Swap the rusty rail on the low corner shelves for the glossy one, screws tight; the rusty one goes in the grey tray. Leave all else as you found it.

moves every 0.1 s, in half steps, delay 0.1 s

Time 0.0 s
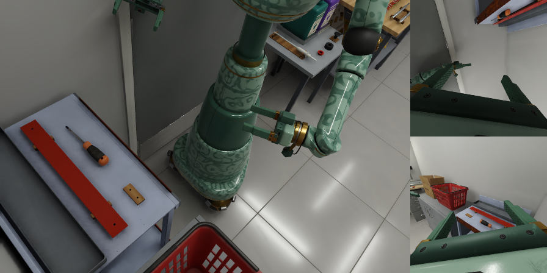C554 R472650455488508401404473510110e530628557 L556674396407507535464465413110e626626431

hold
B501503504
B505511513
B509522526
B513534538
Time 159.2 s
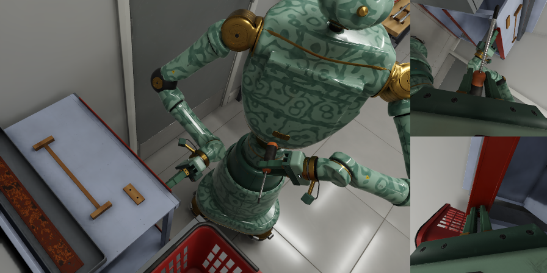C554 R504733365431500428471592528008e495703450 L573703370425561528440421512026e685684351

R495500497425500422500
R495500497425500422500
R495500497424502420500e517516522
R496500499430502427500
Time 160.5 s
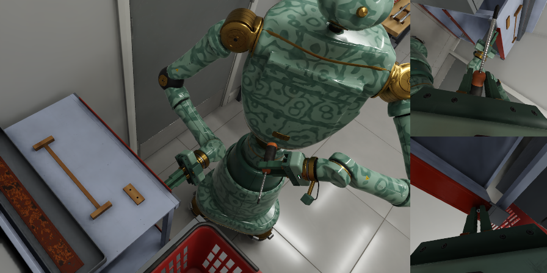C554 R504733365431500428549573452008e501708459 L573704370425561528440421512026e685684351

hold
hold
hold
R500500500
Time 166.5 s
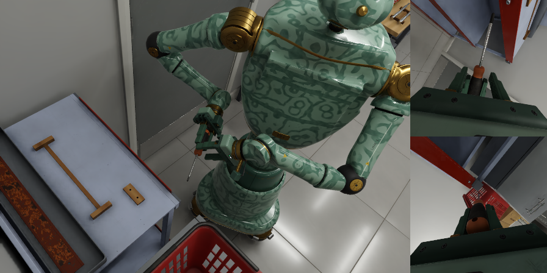C554 R530729403471507405558580488032e488689479 L533727395425561525440421513050e642704368

R467504543526500553500 L592442450
R454502555536498573500 L595444441502502499500
R447500561540496580500 L598446436502504499500
R443498561544494585500 L596448436
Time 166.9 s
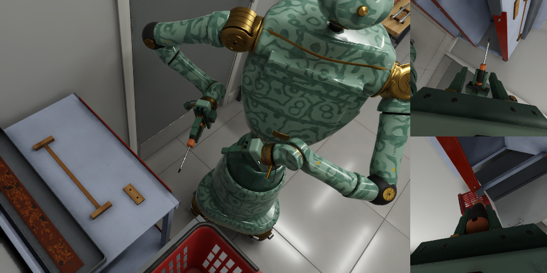C554 R523729412469514406522597507032e484682482 L552715384425561526440421513050e660698358

R441494561546492593500 L594450437502502499500
R440492559549488596500 L582458445502502499500
R442490557549486596500 L561468459
R444490552549484594500 L533480478502502499500
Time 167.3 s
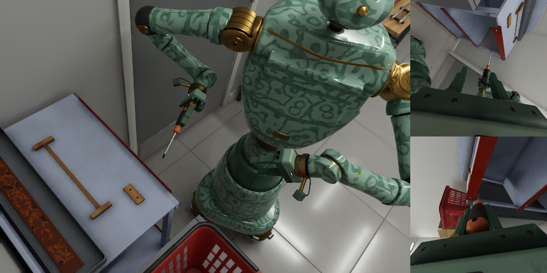C554 R510728425464523410457582538032e479668483 L570705372425561527440421512050e680687352

R443488548551482593500
R445486546551482593500 L501498498
R446486543551480593500
R450488542552478591500
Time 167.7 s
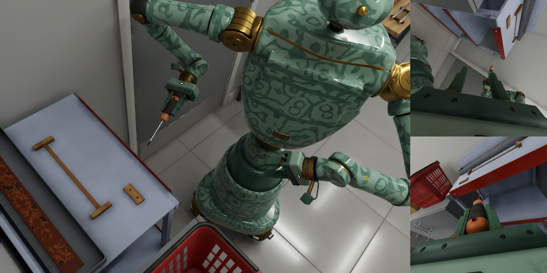C554 R499726435458528414415520548032e475656481 L573704370426561528440421512050e685684351

R449488540554478590500
R451488538552478591500
R454490536552478591500
R456492536554478590500
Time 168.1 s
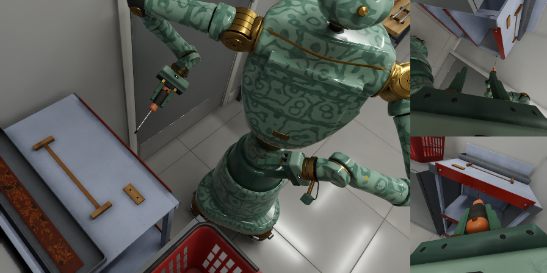C554 R488723443453531417420447527032e474648479 L573704370426561528440421512050e685684351

R456494534556478590500
R457494531556478590500
R461496530555480588500
R463500530555482586500
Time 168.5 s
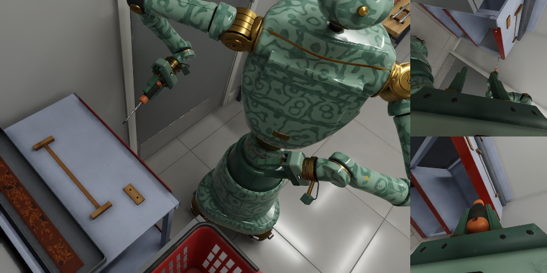C554 R479722450446529421469406486032e474645478 L573704370426561528440421512050e685684351

R466502527554484582500
R466504527554486582500
R466508527556488584500
R466512527559488587500
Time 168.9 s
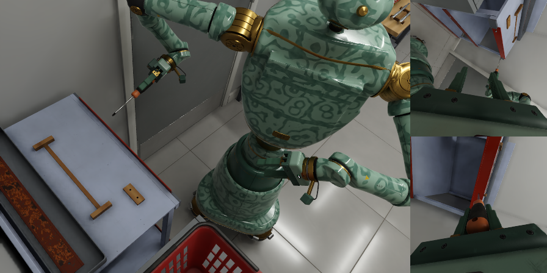C554 R472723455439524425529418450032e474647479 L573704370426561528440421512050e685684351

R469514528561490586500
R469516528563494588500
R469520528564496590500
R470524526563498586500
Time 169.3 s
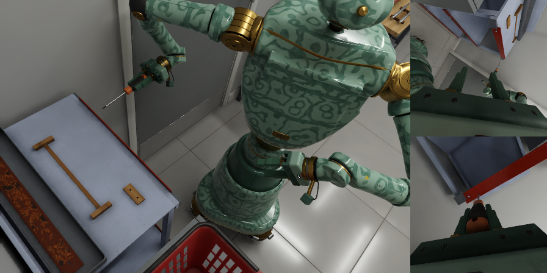C554 R465726461431514429568480430032e475653481 L573704370426561528440421512050e685684351

R472526525559502581500
R477524519550502569500
R484518515538502549500e509536502
R492510509521502529500
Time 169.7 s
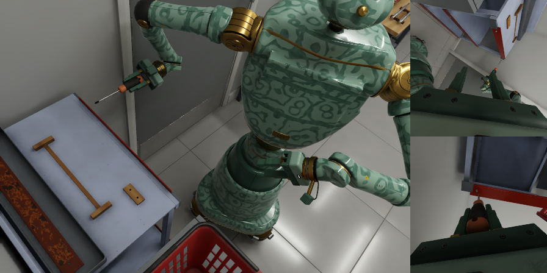C554 R459731466427502432562544435032e478663485 L573704370426561528440421512050e685684351

hold
hold
hold
R500498500500500500500
R498500501
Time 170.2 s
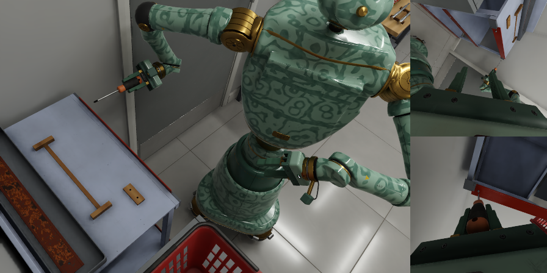C554 R458732466426500433557553437032e479666484 L573704370426561528440421512050e685684351

R491504497
R485508492
R485504490
R488500489
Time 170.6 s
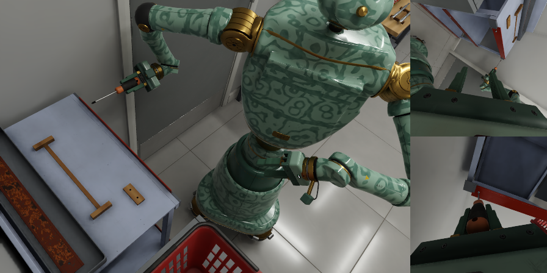C554 R456734465426500433557553437032e479666484 L573704370426561528440421512050e685684351

R491496490
R491496490
R491496492
R494496493
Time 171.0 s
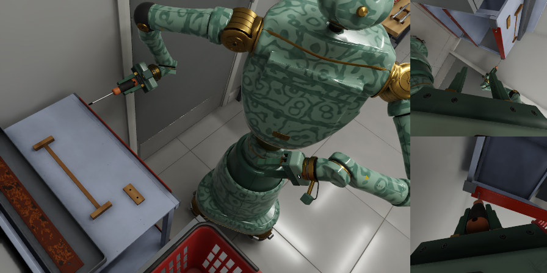C554 R454733463426500433557553437032e478665483 L573704370426561528440421512050e685684351

R496496495
R496498495
R494498495
R494498495
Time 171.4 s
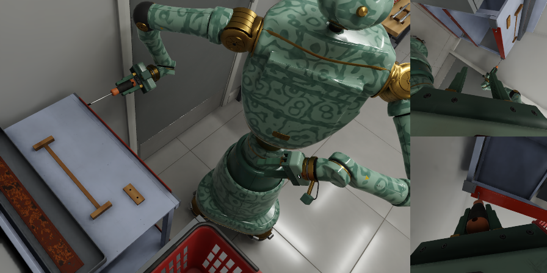C554 R453733462426500433557553437032e477664482 L573704370426561528440421512050e685684351

hold
hold
R492500494478502483500
R489502493456502463500
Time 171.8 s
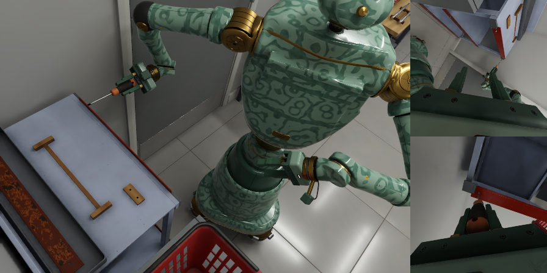C554 R453733462426500433558551437032e477664482 L573703370426561528440421512050e685684351

R489502493433500443500
R489500493418500428500
R489500493409500418500
R491500492409500416500
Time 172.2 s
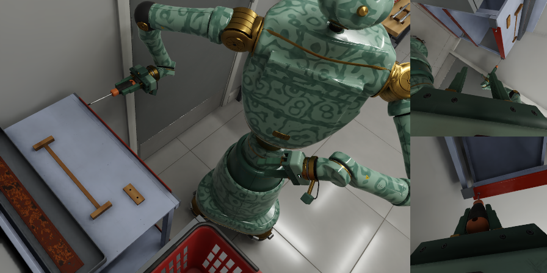C554 R453733462426500433567487427032e478665483 L573703371426561528440421512050e685684351

R491500492409500416500
R491498492406500415500
R491498492409500416500
R491498492407500417500
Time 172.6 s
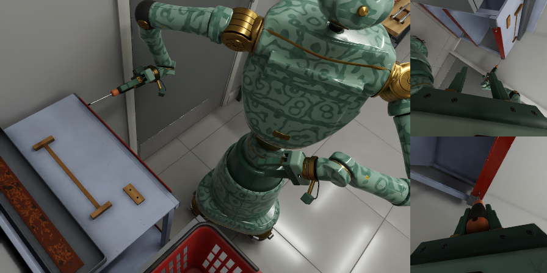C554 R453733462426500433534414462032e478664484 L573703371426561528440421512050e685684351

R491500492407500419500
R491498492406500415500
R491498492407500417500
R491498492407500419500
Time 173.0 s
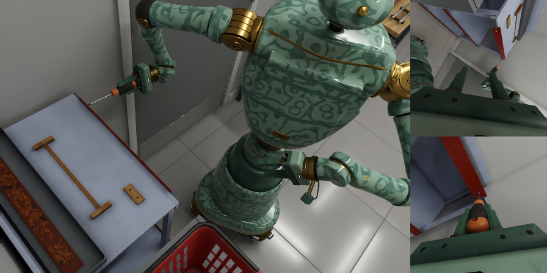C554 R453733462426501433476406525032e479664485 L573703371426561528440421512050e685684351

R491498492407500417500
R489498493407500417500
R489498493407500417500
R491498492407500419500
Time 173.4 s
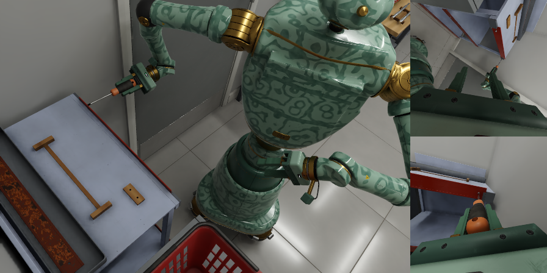C554 R453733462426500432436468570032e479663486 L573703371426561528440421512050e685684351

R491498492407500417500e499500498
R489498493407500419500e499500498
R489496493409500418500e497494497
R489496493415500423500
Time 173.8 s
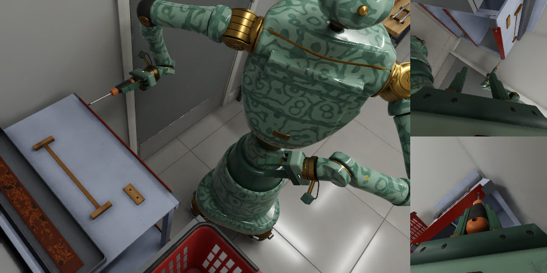C554 R453733462427500432443554562032e480663487 L573703371426561528440421512050e685684351

R491498492443502450500
hold
R491498492494500495500
hold
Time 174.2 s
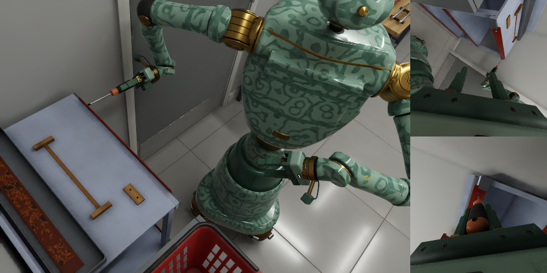C554 R453733462426500432464585539032e480663488 L573703371426561528440421512050e685684351

hold
R498498501
R506498507506500507500
R508500506535500535500
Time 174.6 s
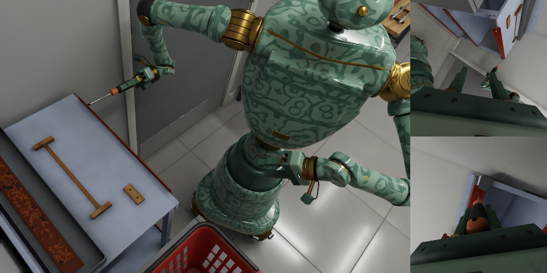C554 R453733462427500432464585539032e480663488 L573704370426561528440421512050e685684351

R506500505569500565500
R502498501586500579500
R500498500591500582500
R500500500591500584500
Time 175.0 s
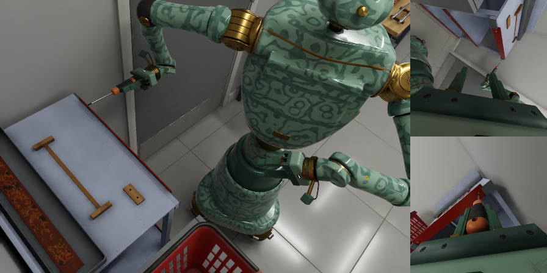C554 R454733463427500432436533569032e480663487 L573704370426561528440421512050e685684351

R500500500590500584500
R501500502590500584500
R500500500589500582500
R500498500593500583500
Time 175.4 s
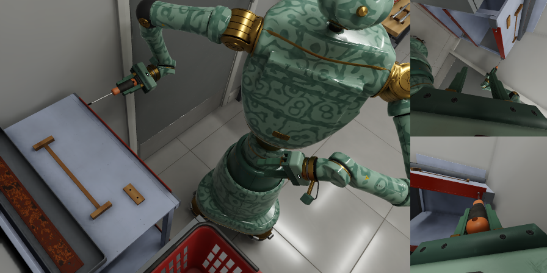C554 R454733463427500432442448562032e479664487 L573704370426561528440421512050e685684351

R500498500591500584500
R501498502591500584500
R501500502591500584500
R500498500591500584500
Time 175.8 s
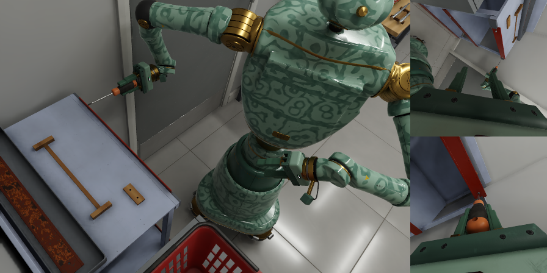C554 R454733463427500432492401509032e479664485 L573704370426561528440421512050e685684351

R500498500591500582500
R500498500591500584500
R500498500591500584500
R500500500591500582500
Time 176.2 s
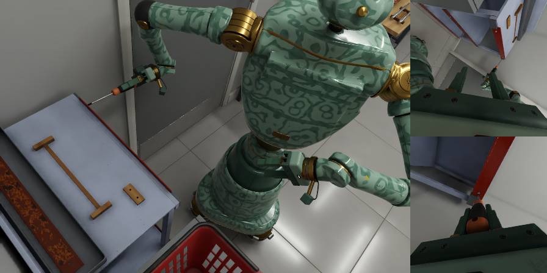C554 R454733463427501432547428449032e478664484 L573704370426561528440421512050e685684351

R502498499591500584500
R502498499591500584500
R500498500589500582500
R498498499574500568500e497504488
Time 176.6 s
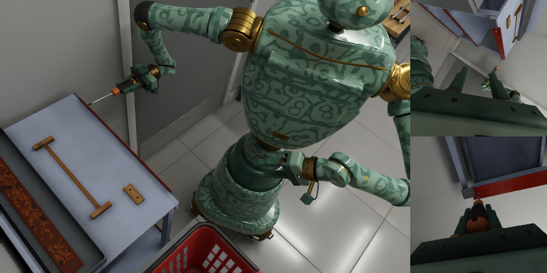C554 R454733463426501432567510427032e478664483 L573704370426561528440421512050e685684351

R497500497555500551500
R493500492529500529500
R491500492509500508500
R494498493482500482500
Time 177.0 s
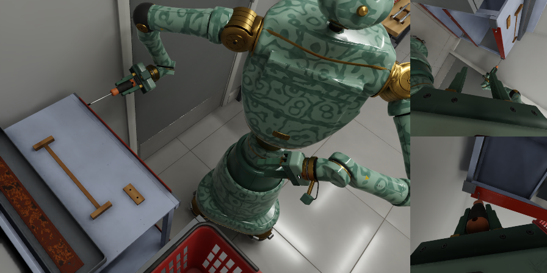C554 R453733462426500432558552437032e477665482 L573704370426561528440421512050e685684351

R494498495458500462500
R494500495433502443500
R494500495417500424500
R493498496409500416500
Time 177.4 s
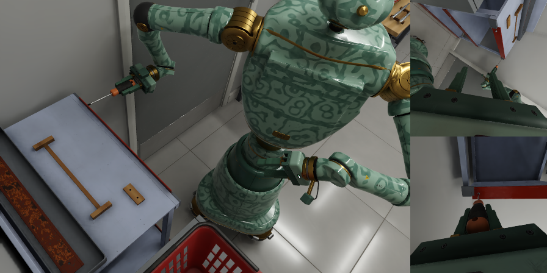C554 R453733462426500432567509427032e478665482 L573704370426561528440421512050e685684351

R493498496409500416500
R494500495407500417500
R494500495406500415500
R494498495406500415500
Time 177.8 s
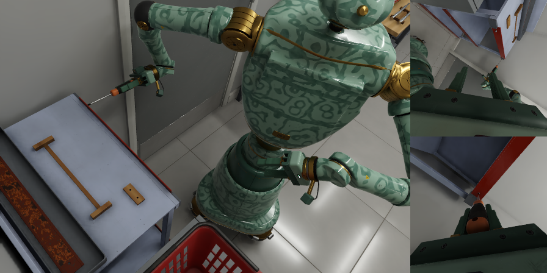C554 R453733462427500432547428449032e478664483 L573703370426561528440421512050e685684351

R494498493406500415500
R494500493406500415500
R494500493406500415500
R494498495408500415500
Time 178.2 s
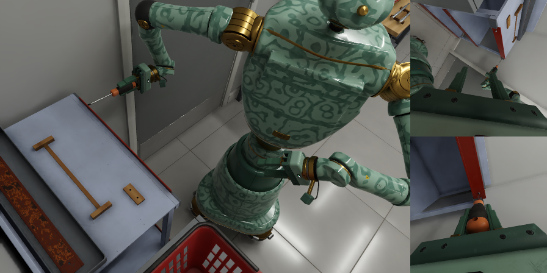C554 R453733462427500432492401509032e478664484 L573703371426561528440421512050e685684351

R494498493408500415500
R494498493406500413500
R494498493406500415500
R494498493406500415500e496496495
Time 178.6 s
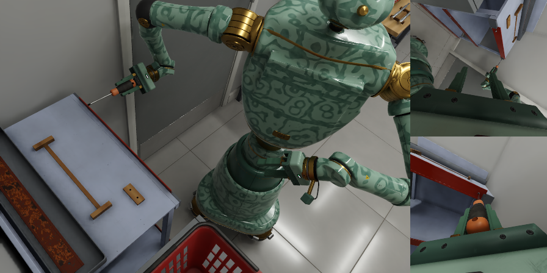C554 R453733462427500432442447562032e479664486 L573703371426561528440421512050e685684351

R494498493406500415500
R494498493406500415500
R493498496406498415500
R494498495406500415500
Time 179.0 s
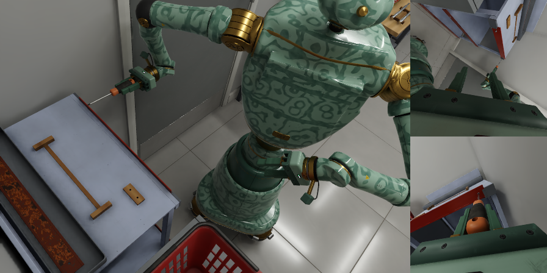C554 R453733462426500432436533569032e479664486 L573703370426561528440421512050e685684351

R494498493412500420500
R494498493443500450500
R494498495477500480500
hold
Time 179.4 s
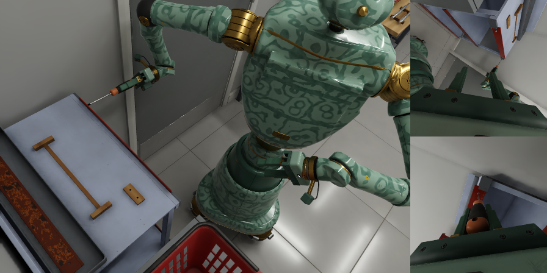C554 R453733462426500432463584540032e479663487 L573703370426561528440421512050e685684351

hold
R501498502
R506498507506500505500
R506498507535500533500
R504498505569500563500
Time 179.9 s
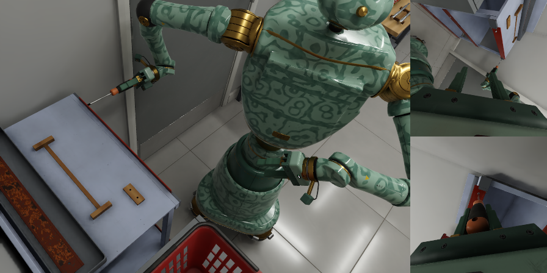C554 R453733462426500432463584541032e479663487 L573704370426561528440421512050e685684351

R501500502586500579500
R500500500590500584500
R500500500590498584500
R502500499591500584500
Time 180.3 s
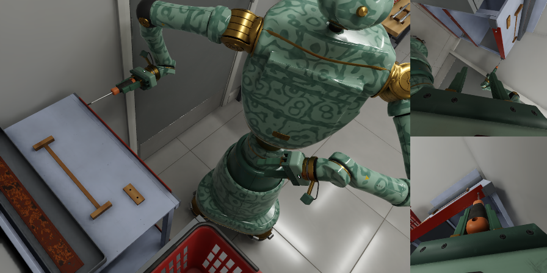C554 R453733463426499432434523571032e479664487 L573704370426561528440421512050e685684351

R502498499591500584500
R500498500591500584500
R498498501591500584500
R500500500591500584500
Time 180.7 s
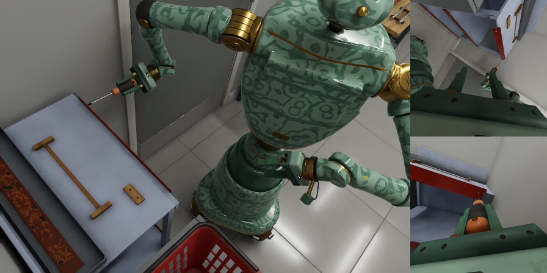C554 R453733463427500431446439558032e479664486 L573704370426561528440421512050e685684351

R500500500589498582500
R500498500591498584500
R501498502592500585500
R501498502590500584500
